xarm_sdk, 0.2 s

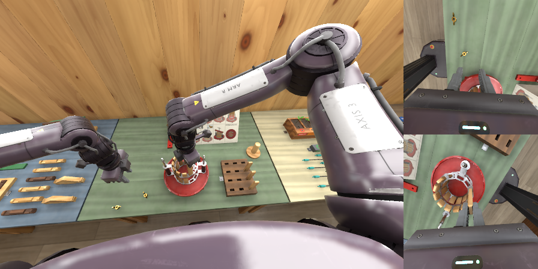R 392 22 257, -1 -1 -100, -88 -48 1, 9. L 378 285 220, 1 0 -100, 100 -3 1, 34. Base. Camera 131 -5 776, 61 -7 -79, -10 -99 0
right.set_servo_cartesian([392.3, 21.7, 256.5, 179.6, -0.1, -61.2])
right.set_gripper_position(68)
left.set_servo_cartesian([377.5, 285.1, 220.4, 179.7, 0.2, 88.2])
left.set_gripper_position(266)
base.move(0.0, 0.0, 0.0)

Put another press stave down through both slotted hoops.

right.set_servo_cartesian([392.2, 20.9, 229.9, 179.7, -0.1, -61.2])
right.set_gripper_position(0)
left.set_servo_cartesian([377.2, 284.8, 220.6, 179.7, 0.3, 88.2])
base.move(-0.1, 0.0, 0.0)
